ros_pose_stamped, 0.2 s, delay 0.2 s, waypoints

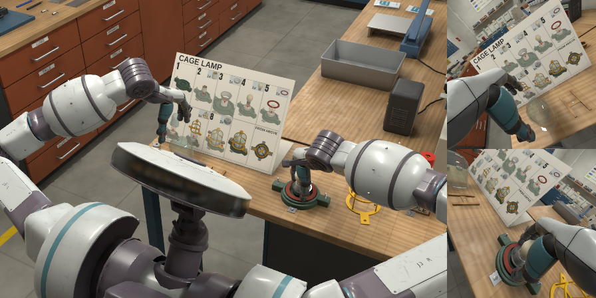R 709 -53 44, 3 2 -100, 87 49 4, 65, tips 22 16 153, 34 99 155, 9 103 155. L 678 358 145, 1 0 -100, -100 1 -1, 103, tips 21 4 154, 34 -119 155, 9 -119 154. Base. Camera -391 -361 1021, 71 36 -60, 45 -89 -1
right_pose: {position: {x: 0.7087, y: -0.0532, z: 0.0445}, orientation: {x: 0.502, y: 0.865, z: 0.017, w: 0.007}}
right_gripper: {position: 0.0647}
right_thumb: {thumb_x: 0.0215, thumb_y: 0.0157, thumb_z: 0.1533}
right_index: {index_x: 0.0337, index_y: 0.0990, index_z: 0.1547}
right_middle: {middle_x: 0.0086, middle_y: 0.1026, middle_z: 0.1547}
left_pose: {position: {x: 0.6776, y: 0.3577, z: 0.1449}, orientation: {x: -0.702, y: 0.712, z: -0.004, w: 0.004}}
left_gripper: {position: 0.1025}
left_thumb: {thumb_x: 0.0212, thumb_y: 0.0037, thumb_z: 0.1536}
left_index: {index_x: 0.0341, index_y: -0.1193, index_z: 0.1549}
left_middle: {middle_x: 0.0088, middle_y: -0.1192, middle_z: 0.1545}
base: {forward: 0.0000, left: 0.0000, turn_left: 0.000}

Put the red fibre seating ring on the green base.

right_pose: {position: {x: 0.7087, y: -0.0532, z: 0.0425}, orientation: {x: 0.502, y: 0.865, z: 0.015, w: 0.002}}
right_gripper: {position: 0.0499}
right_thumb: {thumb_x: 0.0221, thumb_y: 0.0183, thumb_z: 0.1532}
right_index: {index_x: 0.0337, index_y: 0.0989, index_z: 0.1548}
right_middle: {middle_x: 0.0086, middle_y: 0.1006, middle_z: 0.1545}
left_pose: {position: {x: 0.6776, y: 0.3578, z: 0.1449}, orientation: {x: -0.702, y: 0.712, z: 0.000, w: 0.004}}
left_thumb: {thumb_x: 0.0213, thumb_y: 0.0036, thumb_z: 0.1536}
left_index: {index_x: 0.0341, index_y: -0.1195, index_z: 0.1549}
left_middle: {middle_x: 0.0088, middle_y: -0.1194, middle_z: 0.1544}
base: {forward: -0.0004, left: 0.0009, turn_left: -0.001}
